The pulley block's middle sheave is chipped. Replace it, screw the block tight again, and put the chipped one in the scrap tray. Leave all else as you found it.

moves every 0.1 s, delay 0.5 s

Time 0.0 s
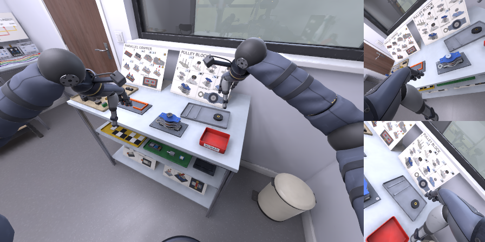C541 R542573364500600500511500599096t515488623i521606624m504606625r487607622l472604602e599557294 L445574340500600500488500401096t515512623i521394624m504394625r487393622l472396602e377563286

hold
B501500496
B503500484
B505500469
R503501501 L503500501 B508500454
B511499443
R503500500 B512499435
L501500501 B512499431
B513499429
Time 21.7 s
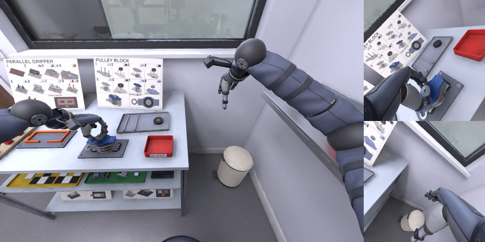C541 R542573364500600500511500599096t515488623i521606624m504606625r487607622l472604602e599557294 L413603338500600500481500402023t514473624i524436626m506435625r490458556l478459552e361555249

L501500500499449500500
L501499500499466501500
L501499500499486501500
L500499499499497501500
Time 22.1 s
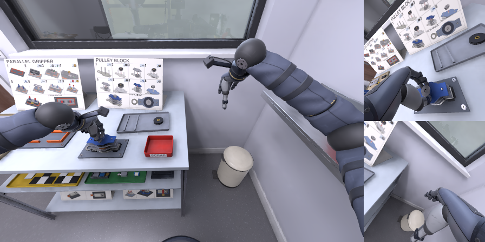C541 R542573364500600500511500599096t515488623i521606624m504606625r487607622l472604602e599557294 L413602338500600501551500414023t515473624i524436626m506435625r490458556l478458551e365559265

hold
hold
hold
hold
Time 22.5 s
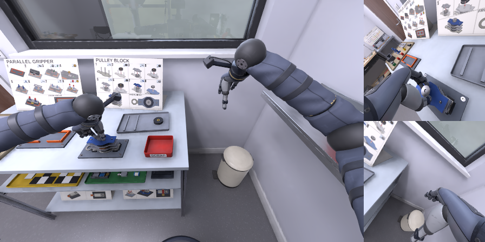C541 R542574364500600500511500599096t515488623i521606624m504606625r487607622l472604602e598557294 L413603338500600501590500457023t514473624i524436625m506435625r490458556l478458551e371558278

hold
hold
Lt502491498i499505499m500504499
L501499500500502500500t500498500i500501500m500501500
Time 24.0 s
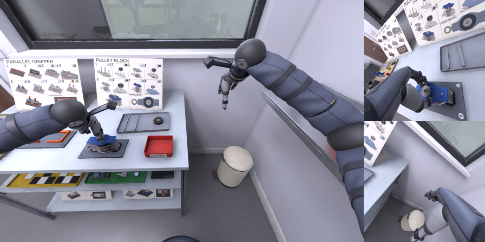C541 R542573364500600500511500599096t515488623i521606624m504606625r487607622l472604602e599557294 L413602338500600499541499409032t515478625i525431626m506431626r490458556l478458551e363557258

L499500500500542499500r500500502l501500502
L500500500500542499500r500500502
L501500501500546499500r500500502l500500502
L500500501500549500500l500500502
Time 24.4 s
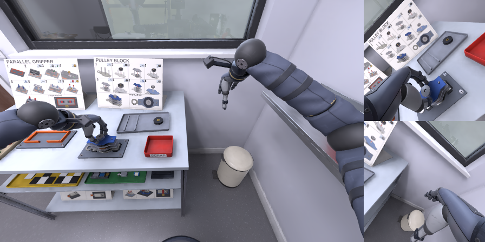C541 R542573364500600500511500599096t515488623i521606624m504606625r487607622l472604602e599557294 L413602337499600499472499404033t515477624i524429626m506429626r490460563l478460556e361555248

L500500500500551500500
L500500500500551500500e513502543
L501500500500551500500
L501499500500551501500e520500544
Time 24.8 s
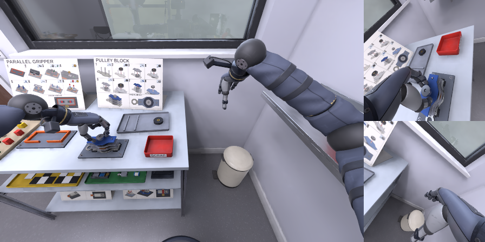C541 R542573364500600500511500599096t515488623i521606624m504606625r487607622l472604602e599557294 L413602337500600500420500440033t515477624i524430626m506429626r490459565l479461558e362556254

L500501500500551501500
L500500500500548501500
L500500500499530501500
hold
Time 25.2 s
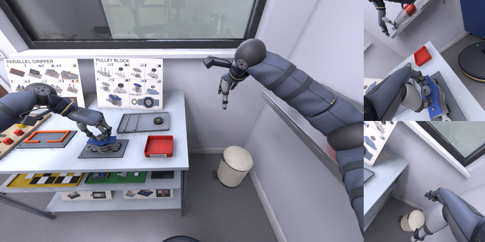C541 R542574364500600500511500599096t515488623i521606624m504606625r487607622l472604602e599557294 L413602338500600500401500511033t515477624i524430626m506429626r490460566l479461560e368558271

hold
L499501499500500501500
Lt500495500i500506500m500505500
Li500507500m500506500
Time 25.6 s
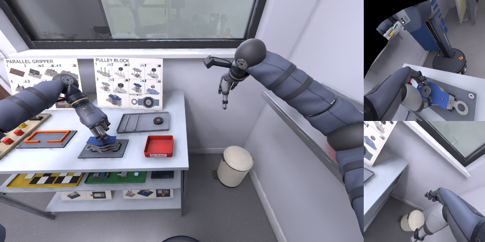C541 R542573364500600500511500599096t515488623i521606624m504606625r487607622l472604602e599557294 L414602337501600501432501573033t515477624i524430626m506429626r490460566l479461560e376559285

L500500500500499500500t500495500i500507500m500506500
L500500499500498500500t500500499i500503499m500506499
L500500499500498500500t500495499i500504499m500503499
L500500500500497500500t501489498i499506498m500504498r500500498l500500498e498496498
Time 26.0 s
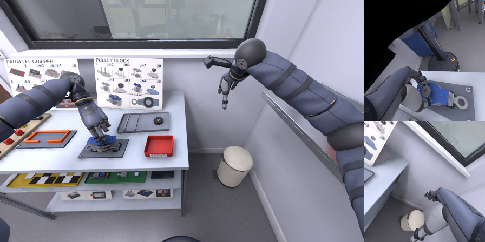C541 R542573364500600500511500599096t515488623i521606624m504606625r487607622l472604602e599557294 L413602338500600500434500576033t515477624i524430626m506429626r490460566l479461560e376559286

L499500500500493500500t501483496i499508498m500506497r500500497l501500497
L499499500500476500500t502483496
L500500500500458500500i499509498m499508497r500500497l501499497
L500500500500450500500r500500497
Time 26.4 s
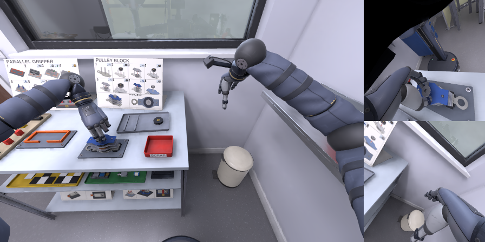C541 R542573364500600500511500599096t515488623i521606624m504606625r487607622l472604602e599557294 L413602337500600500433500574026t515476625i524435626m506435626r490460566l479461560e376559285

L500499500500448500500l500500498
L500500500501448500500i498509497r500500497l500500498
L500500500501448500500
L499500499501449500500t504484496r500500497l500499498
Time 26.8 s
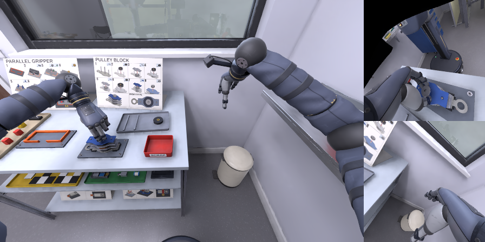C541 R542573364500600500511500599096t515488623i521606624m504606625r487607622l472604602e598557294 L413602337500600500416500555023t514473624i524435626m507434626r490460564l479461557e371558278

L499500499501450500500
L500499500501453499500
L500500500501457499500t504485496r500499498l500499498
L500500499500459500500
